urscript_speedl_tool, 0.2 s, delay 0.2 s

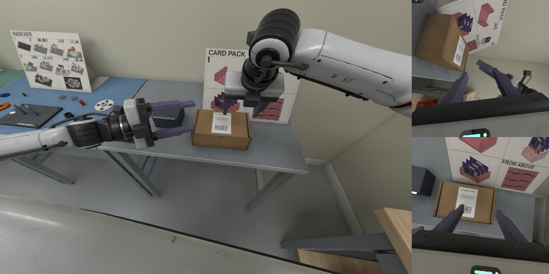R 116 307 358, 4 90 42, 99 0 -11, 90. L -47 287 313, 92 14 38, 4 -96 27, 70. Base. Camera 485, 0 78 63, 100 0 0

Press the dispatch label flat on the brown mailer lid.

speedl(in_tool([0.002, 0.003, 0.000, 0.00, 0.00, 0.00]), a=5) # right
rq_move(76) # right
speedl(in_tool([-0.001, 0.001, 0.000, 0.00, 0.00, 0.00]), a=5) # left
rq_move(115) # left
set_base([0.000, 0.000, 0.00])
